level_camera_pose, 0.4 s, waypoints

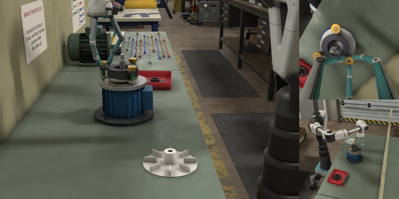R -151 283 1195, 0 100 0, -99 0 -16, 22, tips 0 -16 199, 16 9 199, -15 9 199. Base. Camera 466, 0 32 95, 100 1 0
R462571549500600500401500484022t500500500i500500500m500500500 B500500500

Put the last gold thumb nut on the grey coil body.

R462571549500600500418500557007t500513496i484490494m517490494
